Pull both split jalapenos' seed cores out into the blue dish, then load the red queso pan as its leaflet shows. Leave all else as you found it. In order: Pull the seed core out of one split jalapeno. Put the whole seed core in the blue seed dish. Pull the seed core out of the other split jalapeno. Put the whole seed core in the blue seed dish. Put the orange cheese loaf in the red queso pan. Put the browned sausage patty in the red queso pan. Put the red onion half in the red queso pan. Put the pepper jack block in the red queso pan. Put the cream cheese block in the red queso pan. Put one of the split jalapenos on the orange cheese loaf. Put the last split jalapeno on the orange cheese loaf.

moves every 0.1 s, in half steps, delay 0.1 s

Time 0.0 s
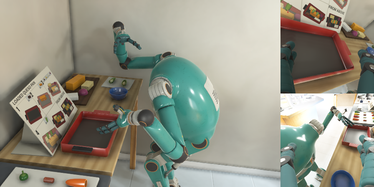C527 R486628642529532410404505471126t500425646i512574647m488574647e481679718 L471679528426538555540458582126t500575645i512426647m488426647e556715513

hold
R500496500 L500496500
R503484499e504482504 L500486500e505484498
R503470499e507466508 L500470500e510468498
R503458499501500503500e510452507 L502458501499500502500e508456497
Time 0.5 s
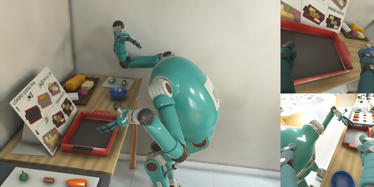C527 R487625642529532410404505471126t500425646i512574647m488574647e482675719 L471675528426538555540458582126t500575645i512426647m488426647e556712513

R502450501e508444506 L502450501e506450492
R502442501e507440504 L500442500e502446487
R501444498e508444502 L500444500502500501500e501450489
R501456498e510452503 L501456498e502458496
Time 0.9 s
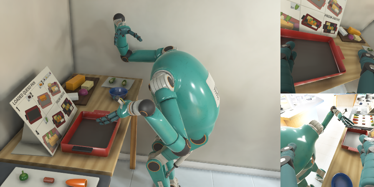C527 R487613642529533410404504471126t500425646i512574647m488574647e483662719 L471663528425537555540459582126t500575645i512426647m488426647e557701511

R502460501e512458504 L501460498e501462498
R502458501e513454502 L500458500e501460498
R502454501e514450503 L500454500e502456496
R502456501501500503500e517450502 L502458501e503458499
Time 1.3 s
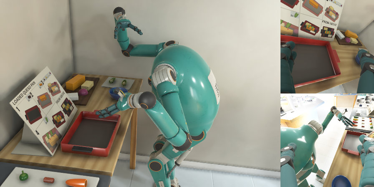C527 R487603641529533410404504471126t500425646i512574647m488574647e486652720 L471654528425537556540458582126t500575645i512426647m488426647e557692510

R501458503e519450503 L504456502e503458499
R502460505e523452503 L503458504e504458497
R499462506e527456505 L501460503e504458497
R498470508499502497500e531462505 L502468505e506462501
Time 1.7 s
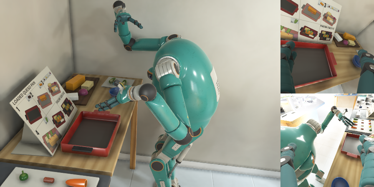C527 R487595640529533410405503470126t500425646i512574647m488574647e490642719 L471646527426537556540458582126t500575645i512426647m488426647e558683509

R505502507500500500500 L506494505e500502500
hold
hold
L499498506
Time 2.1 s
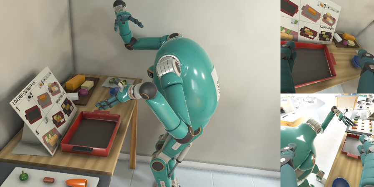C527 R488595640529533410405504470126t500425646i512574647m488574647e490643719 L471646527425537556540458581126t500575645i512426647m488426647e558683509

hold
R501500507500500500500
Re496506489
hold
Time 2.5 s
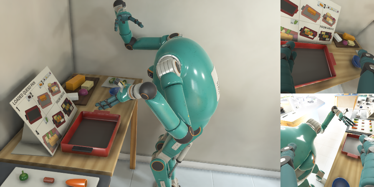C527 R488595641529534410405504470126t500425646i512574647m488574647e490643719 L471645528425537556540458581126t500575645i512426647m488426647e558683509

Re492510480
hold
hold
hold
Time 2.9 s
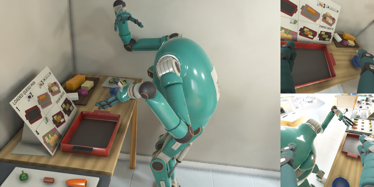C527 R488595641529533410405504470126t500425646i512574647m488574647e489644716 L471646528425537556540458582126t500575645i512426647m488426647e558683509

hold
R500500500
hold
hold
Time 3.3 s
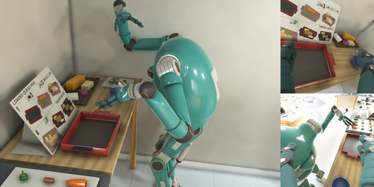C527 R488595641529533410405504470126t500425646i512574647m488574647e489644716 L471645528425537556540458582126t500575645i512426647m488426647e558683509

hold
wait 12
B500502502
B501506508
B501510515
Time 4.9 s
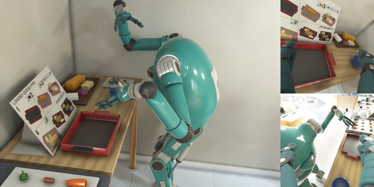C527 R488595640530533411405504469126t500425646i512574647m488574647e488644714 L472645527425537555540459582126t500575645i512426647m488426647e558683508

B502515522
B502520529
B503524535
B503528540
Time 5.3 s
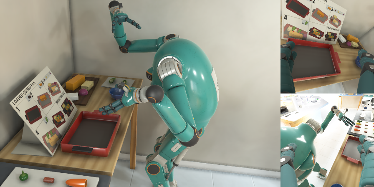C527 R484595626537533413408504461126t500425646i512574647m488574647e478644700 L478645512421537548533459585126t500575645i512426647m488426647e565683500

B503531544
B503533548
B503535551
B503537553
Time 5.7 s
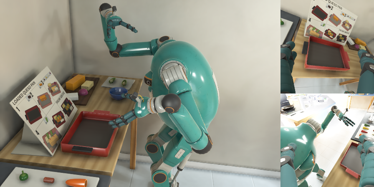C527 R481595601549533420414504449126t500425646i512574647m488574647e464644674 L490645487415537537520458589126t500575645i512426647m488426647e579683488

B503538554
B503538555
B503538555
B503537553
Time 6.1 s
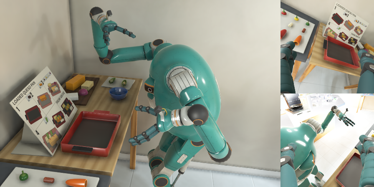C527 R481595571562533429424504435126t500425646i512574647m488574647e453644641 L510645461410537522506458591126t500575645i512426647m488426647e597683477

B503535550
B503532547
B503530544
B503527539
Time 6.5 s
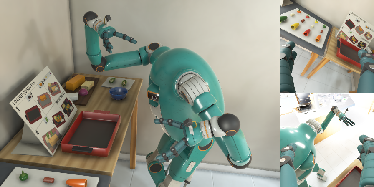C527 R486595546571533439434504425126t500425646i512574647m488574647e448644611 L530645441407537509493458591126t500575645i512426647m488426647e613683469

B502523533
B502519527
B502514521
B501509514
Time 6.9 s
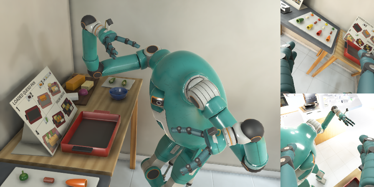C527 R490595531576534445440504420126t500425646i512574647m488574647e447644593 L543645430407537501485458590126t500575645i512426647m488426647e624683465

B501505507
hold
hold
hold
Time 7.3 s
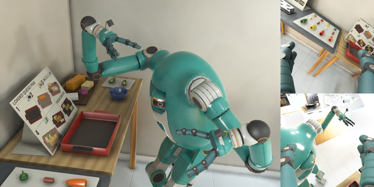C527 R491595530577533446441504419126t500425646i512574647m488574647e447644590 L545645429407537500484458589126t500575645i512426647m488426647e625683465

hold
hold
R497508519503504504500t500505500i500495500m500495500
R493516541505508507500t500512500i500488500m500488500
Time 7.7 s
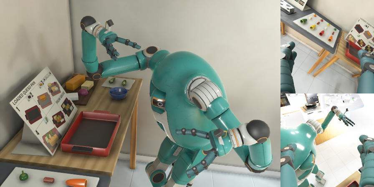C527 R491596531576535445440504420126t500426646i512572647m488572647e447644592 L545645429407537500484458589126t500575645i512426647m488426647e625683465

R489526566508514511500t500511500i500489500m500489500
R484534584512518513500t500510499i500490499m500490499
R483538595513520513500t500507500i500489500m500489500
R484540597514520516500t500506500i500489500m500489500
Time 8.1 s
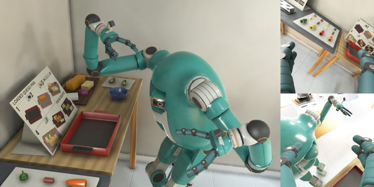C527 R487603548565545439430504428100t500440646i512557647m488557647e444646608 L545645429407537500484458590126t500575645i512426647m488426647e625683465

R484542597515520514500t500505500i500488500m500488500e504502612
R482544596515520514500t500506500i500489498m500489498e514500626
R482546598518520514500t500507500i500489493m500489493e528496635
R483546599518518514500t500508500i500488487m500488487e540496637
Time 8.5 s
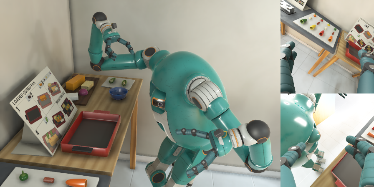C527 R483612569550558436419503441078t500447646i512542644m488542644e448647635 L545645429407537500484458590126t500575645i512426647m488426647e625683465

R482548596519518512500t500509498i500488486m500488486e558494642
R483548595517520511500t500509494i500489491m500489491e575492639
R483546595517520511500t500509491i500489496m500489496e587492629
R484550593520520510500t500510488i500490499m500490499e589500608
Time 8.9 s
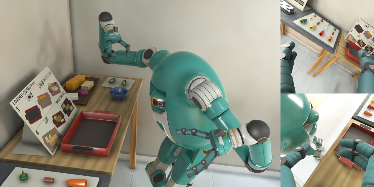C527 R479623590535570437411502454052t500459641i512528631m488528631e463646664 L545645429407537500484458589126t500575645i512426647m488426647e625683465

R484550593521520508500t500511489i500487499m500487499e588506587
R482552592521520508500t500509493i500495500m500495500e585514570
R482554592521520508500t500507497i500495500m500495500e584518560
R482552592521520508500t500506499i500497500m500497500e585516554
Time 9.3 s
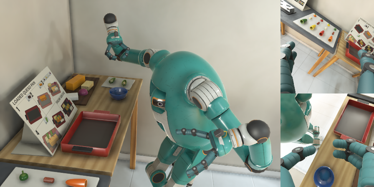C527 R476634610521580444405502468030t500471630i512518631m488518631e482649680 L545645429407537500484458590126t500575645i512426647m488426647e625683465

R482550588520518505500t500505500e586506548
R485548582518518505500t500508500e595496548
R485552582518518505500e601486544
R484556588521520504500t500506500e600486537
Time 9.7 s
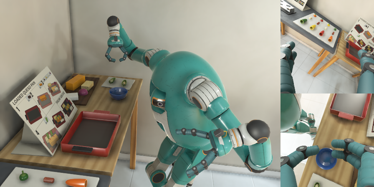C527 R472645628511587452402502481019t500479630i512515631m488515631e502650690 L545645429407537500484458589126t500575645i512426647m488426647e625683465

R483556590521520504500t500505500e593488529
R484558588521520504500t500501499i500498499m500498499e588486522
R482558588521520504500t500500499i500499500m500499500e587476519
R482558588521520502500t500501500i500500501m500500501e581460517
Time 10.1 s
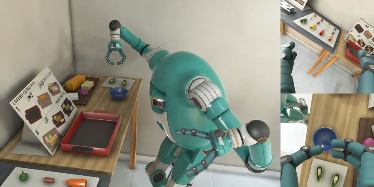C527 R469657648503593465400501496015t500482629i512514630m488514630e521646696 L545645429407537500484458590126t500575645i512426647m488426647e625683465

R484562588521520499500i500501500m500501500e577452512
R484560588520518501500e563444508
R482560588520518501500e547460504
R482558585520520501500e529482501
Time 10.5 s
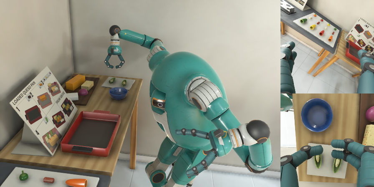C527 R465670667499598478400501510014t500484629i512515630m488515630e535636698 L545645429407536500484459590126t500575645i512426647m488426647e625683465

R482564585521520499500e512500499
R482564585519520498500e504502500
R483562581519518498500
R484558575517516497500
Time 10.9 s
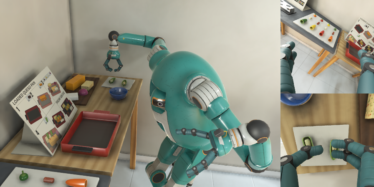C527 R461684686499600492403501524014t500484629i512515630m488515630e536636698 L545645429407537500484458590126t500575645i512426647m488426647e625683465

R488548559514514498500
R491532540510510498500
R495518522507506499500
hold
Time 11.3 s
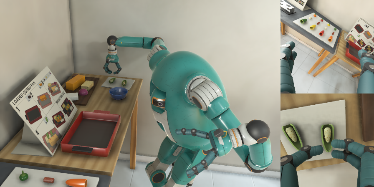C527 R460692696500600500405500531014t500484629i512515630m488515630e534636698 L545645429407537500484458589126t500575645i512426647m488426647e625683465

hold
R495508488
R493520478
R492530476
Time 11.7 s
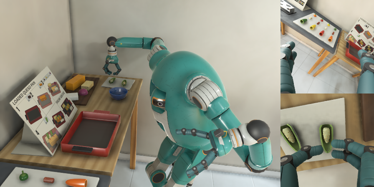C527 R459694694500600500405500532014t500484629i512515630m488515630e533637698 L545645429407537500484458589126t500575645i512426647m488426647e625683465

R496534482
R498534490
R499530497
R500522500
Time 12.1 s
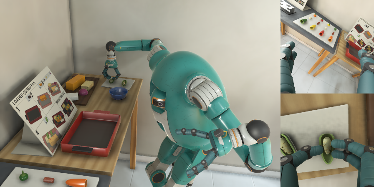C527 R458701691500600501405500532014t500484629i512515630m488515630e532639697 L545645429407537500484458589126t500575645i512426647m488426647e625683465

R500514500
R500508500
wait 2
Rt500505500i500496500m500496500
hold
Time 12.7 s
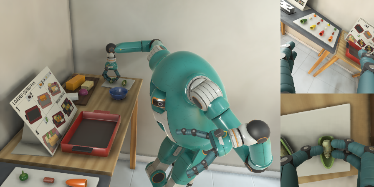C527 R458703691500600501405500532014t500484629i512515630m488515630e532639697 L545645429407537500484458590126t500575645i512426647m488426647e625683465

Ri500496500m500496500
Rt500499500i500499500m500499500
Rt500501498i500498498m500498498
Rt500503497i500497498m500497498
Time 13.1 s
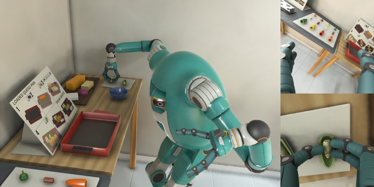C527 R458703691500600501405500532011t500486629i512513631m488513630e532639697 L545645429407537500484458589126t500575645i512426647m488426647e625683465

Rm500498499
hold
hold
R500500500495500502500t500505498i500496499m500497499
R502500501489498504500
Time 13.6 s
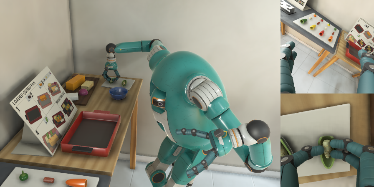C527 R458703691500600500405500532011t500486629i512513630m488513630e533640697 L545645429407537500484458589126t500575645i512426647m488426647e625683465

R501500503487500504500
R499500502484500505500i500496498m500496498
R499500502484500505500
R500500500484500505500
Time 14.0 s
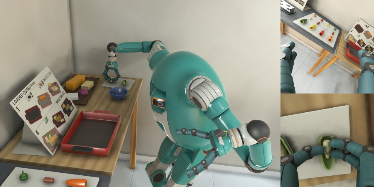C527 R458702691496599489405500531010t500486629i512513631m488513630e535643697 L545645429407537500484458589126t500575645i512426647m488426647e625683465

R502502501487500504500
R502502501489500504500
hold
hold
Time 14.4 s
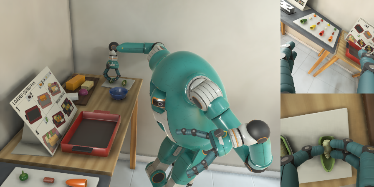C527 R458702691493598481405499531010t500486630i512513630m488513630e537645696 L545645429407537500484458589126t500575645i512426647m488426647e625683465

hold
R500492500
R500480500
R499468502
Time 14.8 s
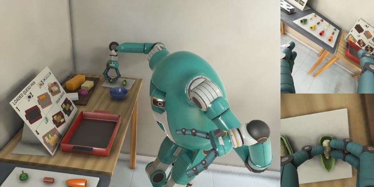C527 R458701691493598481405500531010t500486630i512513630m488513630e537644697 L545645429407537500484458589126t500575645i512426647m488426647e625683465

R501458498498500499500
R506446479495496502500
R512442454489494504500
R520452429481490506500
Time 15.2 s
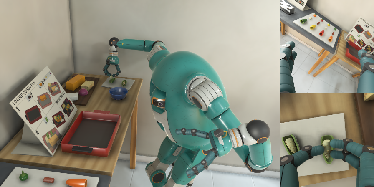C527 R459691688493597478404499530010t500486630i512513630m488513630e538641697 L545645429407537500484458590126t500575645i512426647m488426647e625683465

R526464410476488508500
R527476402474486507500
R527484399472486506500
R526492396470484505500
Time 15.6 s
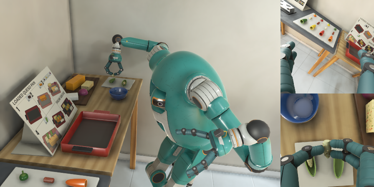C527 R464684669490592461402499521010t500486630i512513630m488513630e543647695 L545645429407537500484458590126t500575645i512426647m488426647e625683465

R527498397471484503500
R527504404472486502500
R523508411475488501500
R517508432479490501500
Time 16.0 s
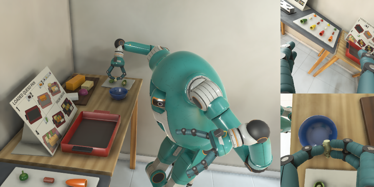C527 R470684647493582443401499511010t500486630i512513630m488513630e545655693 L545645429407537500484458589126t500575645i512426647m488426647e625683465

R511506456487494500500
R506504479493496501500
hold
R500500500498500499500
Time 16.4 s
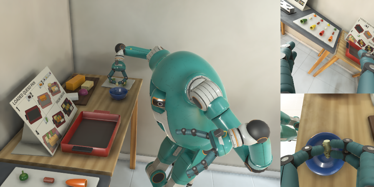C527 R472685638496577436400500507010t500486630i512513630m488513630e546658692 L545645429407537500484458589126t500575645i512426647m488426647e625683465

hold
R500504500
R500520500e503500499
R499536502
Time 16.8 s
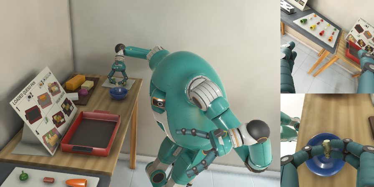C527 R472685638496576436400500507010t500486630i512513630m488513630e546658692 L545645429407537500484458590126t500575645i512426647m488426647e625683465

R499542502
R498536499
R500522500t500506496m500497499
hold
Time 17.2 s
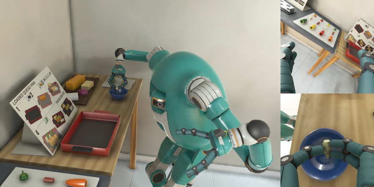C527 R472693638496576436400500507010t500486630i512513630m488513630e547661690 L545645429407537500484458590126t500575645i512426647m488426647e625683465

hold
hold
Rt500503499i500498499m500498500
Rt500500501i500499500m500499500
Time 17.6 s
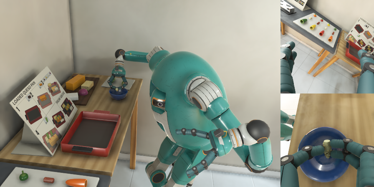C527 R472694639496576436400500507010t500486629i512514631m488513630e547661690 L545645429407537500484458590126t500575645i512426647m488426647e625683465

Rt500498500i500501500m500501500
Rt500497500i500503500m500503500
hold
hold
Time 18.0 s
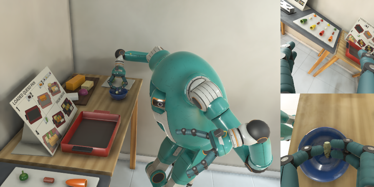C527 R472694639496576436400500507014t500484630i512515631m488515631e547661690 L545645429407537500484458589126t500575645i512426647m488426647e625683465

hold
hold
hold
hold
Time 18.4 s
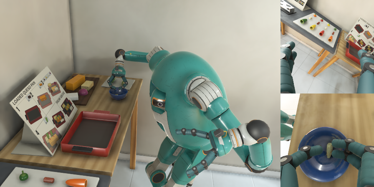C527 R472694639496576436400500507016t500483630i512516631m488516631e547661690 L545645429407537500484458589126t500575645i512426647m488426647e625683465

R500498500
R500480500
R500462504502500501500
R505452525512500499500
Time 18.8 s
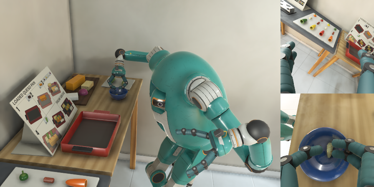C527 R472691639496577436400500507016t500483630i512516631m488516631e546659691 L545645429407537500484458589126t500575645i512426647m488426647e625683465

R510454550521500497500
R512470569530500498500
R515490581535500498500
R516504587538500497500
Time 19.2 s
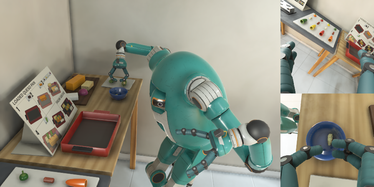C527 R474683651496587450400500507016t500483630i512516631m488516631e548650694 L545645429407537500484458590126t500575645i512426647m488426647e625683465

R516510589538502497500e522460505
R516516589539502498500
R515522586539500498500
R515526581538500497500
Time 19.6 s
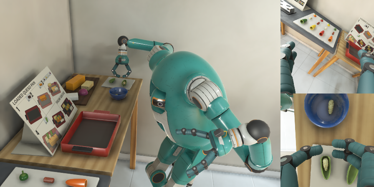C527 R478686670498597476400500508016t500483630i512516631m488516631e552642694 L545645429407537500484458589126t500575645i512426647m488426647e625683465

R514528574533500497500
R511524557526500497500
R508516538518500500500
R504508518509500500500
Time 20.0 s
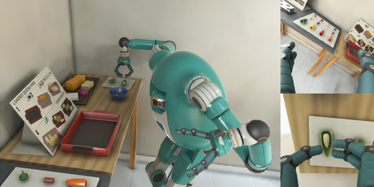C527 R480691685500600497400500508016t500483630i512516631m488516631e555640694 L545645429407537500484458589126t500575645i512426647m488426647e625683465

R502502505
hold
hold
R499510488t500501500i500499500m500499500
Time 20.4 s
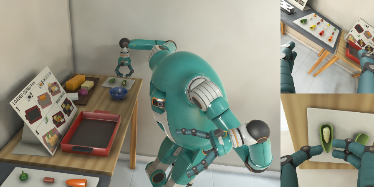C527 R481692686500600500400500508016t500483630i512516631m488516631e555640694 L545645429407537500484458589126t500575645i512426647m488426647e625683465

R498522481
R498530481
R498534486
R499532493
